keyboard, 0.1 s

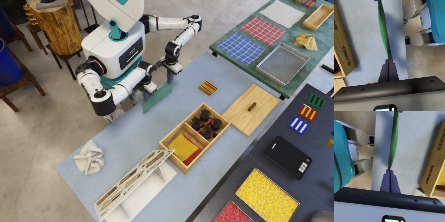R -82 1050 755, 0 100 0, 71 1 -70, 2. L 56 1051 898, 0 100 0, -71 1 71, 2. Base. Camera 1211, 3 84 54, 100 -4 0

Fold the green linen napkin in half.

R> a1 x1 L> x1
